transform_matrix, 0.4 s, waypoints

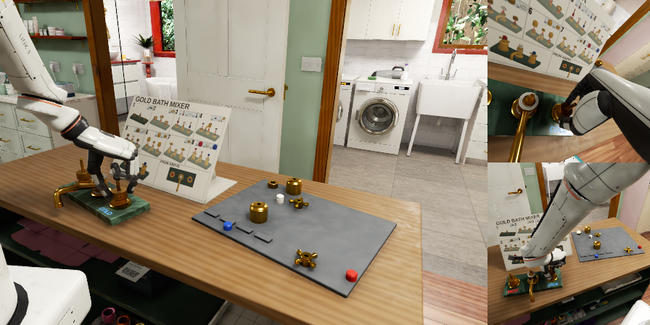R 567 24 73, 1 0 -100, 57 -82 0, 22, tips 23 36 177, 22 95 179, 9 63 99, -14 59 89, -31 58 80. Base. Camera -191 -369 464, 93 6 -36, 8 -100 2
matrix: 0.818 0.575 0.007 0.567 0.575 -0.818 0.002 0.024 0.007 0.003 -1.000 0.073; gripper: 0.022; thumb: 0.023 0.036 0.177; index: 0.022 0.095 0.179; middle: 0.009 0.063 0.099; ring: -0.014 0.059 0.089; little: -0.031 0.058 0.080
base: 0.000 0.000 0.000

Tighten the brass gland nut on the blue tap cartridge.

matrix: 0.818 0.575 0.006 0.568 0.575 -0.818 0.003 0.024 0.007 0.001 -1.000 0.073; gripper: 0.012; thumb: -0.003 0.044 0.177; index: 0.045 0.087 0.179
